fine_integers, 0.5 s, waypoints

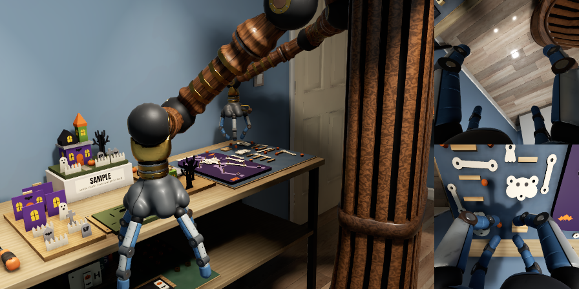R 691 -525 77, -1 0 -100, 87 49 -1, 48, tips 0 -35 178, 33 0 177, 0 33 177, -34 0 177. L 217 618 127, 0 0 -100, 0 -100 0, 195, tips 0 110 179, 110 0 179, 0 -110 179, -110 0 179. Base. Camera -286 1164 559, 52 -81 -26, -85 -53 -4
69143,-52528,7663,-15817,-27027,52,4830,0,-3467,17775,3263,-8,17730,10,3323,17719,-3409,-4,17705,21689,61766,12742,31412,-7,-33,19540,0,10974,17884,10974,0,17884,4,-10978,17882,-10978,3,17882,0,0,0

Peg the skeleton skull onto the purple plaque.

69788,-60924,6455,-15979,-27036,-13,5427,0,-3676,17923,3719,-8,17900,11,3718,17920,-3736,-4,17901,21705,61742,12737,31415,-8,-35,19540,0,10974,17884,10974,0,17884,4,-10978,17882,-10978,3,17882,4,21,2
